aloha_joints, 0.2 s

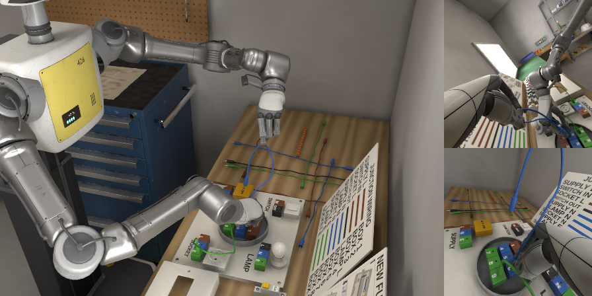R joints 44 31 -57 97 62 -50 20, 608 18 56, -25 27 -93, 68 73 3, 0, tips 17 39 134, 18 60 136, 7 49 68, -11 47 60. L joints 52 50 -36 106 97 -58 -25, 648 91 293, 7 -34 -94, -20 92 -35, 0, tips 19 -46 123, 19 -59 125, 7 -48 68, -11 -46 60. Torso joints 795. Base. Camera 912 -895 966, -30 77 -56, 94 35 -3
[0.915, 0.871, -0.632, 1.853, 1.695, -1.008, -0.429, 0.00, 0.019, -0.046, 0.123, 0.019, -0.059, 0.125, 0.007, -0.048, 0.068, -0.011, -0.046, 0.060, 0.769, 0.548, -0.990, 1.687, 1.073, -0.875, 0.351, 0.00, 0.017, 0.039, 0.134, 0.018, 0.060, 0.136, 0.007, 0.049, 0.068, -0.011, 0.047, 0.060, 0.795, 0.000, 0.000, 0.000]

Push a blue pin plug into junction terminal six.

[0.917, 0.870, -0.632, 1.849, 1.696, -1.009, -0.431, 0.00, 0.021, -0.063, 0.115, 0.023, -0.043, 0.115, 0.007, -0.048, 0.067, -0.011, -0.046, 0.060, 0.758, 0.544, -0.997, 1.669, 1.073, -0.862, 0.334, 0.00, 0.022, 0.079, 0.112, 0.026, 0.018, 0.110, 0.007, 0.049, 0.068, -0.011, 0.047, 0.060, 0.794, 0.000, 0.000, 0.000]
